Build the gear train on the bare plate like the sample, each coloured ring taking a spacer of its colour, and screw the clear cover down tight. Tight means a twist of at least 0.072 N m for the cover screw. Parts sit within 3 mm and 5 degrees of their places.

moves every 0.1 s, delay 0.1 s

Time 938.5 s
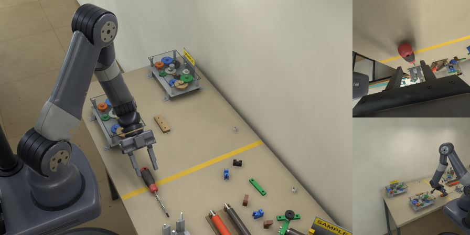C544 R476759452532570436589501545054e446637477

R502466499515500508500
R503467499516501508500
R504473498515501508500
R504478499515500508500
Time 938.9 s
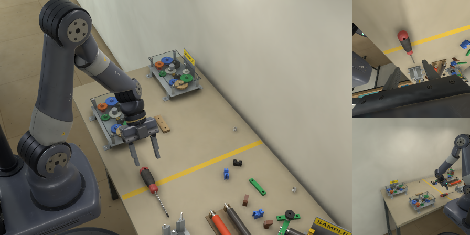C544 R477744452523586454589500545060e435621454

R503485500513500506500
R502491501510500504500
R501496501505500503500
R500499500
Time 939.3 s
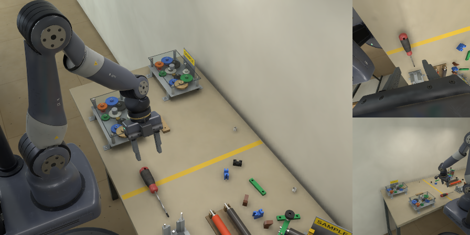C544 R479738453515594470589500545060e427616441

hold
hold
hold
hold
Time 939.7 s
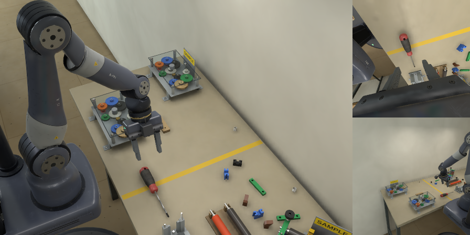C544 R479738453515594470589500545060e427616441

hold
hold
hold
hold
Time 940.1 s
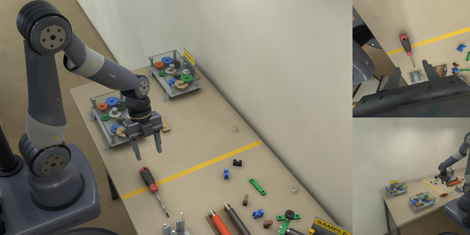C544 R479738453515594470589500545060e427616441

done
